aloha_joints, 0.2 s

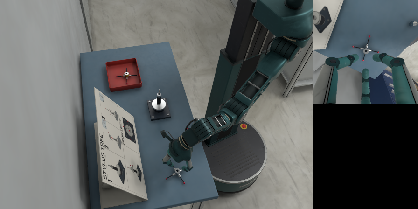R joints 72 56 70 -20 -90 -155, 225 -578 109, -1 0 -100, 24 97 0, 42, tips 0 -29 152, 25 14 152, -26 15 152. Torso joints 604. Base. Camera 664 -918 1254, -52 28 -81, 46 89 1
[1.263, 0.976, 1.218, -0.344, -1.574, -2.709, 0.28, 0.000, -0.029, 0.152, 0.025, 0.014, 0.152, -0.026, 0.015, 0.152, 0.604, 0.000, 0.000, 0.000]

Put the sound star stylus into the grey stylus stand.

[1.252, 0.973, 1.196, -0.400, -1.581, -2.626, 0.30, 0.000, -0.031, 0.152, 0.027, 0.015, 0.152, -0.026, 0.016, 0.152, 0.604, 0.000, 0.000, 0.000]
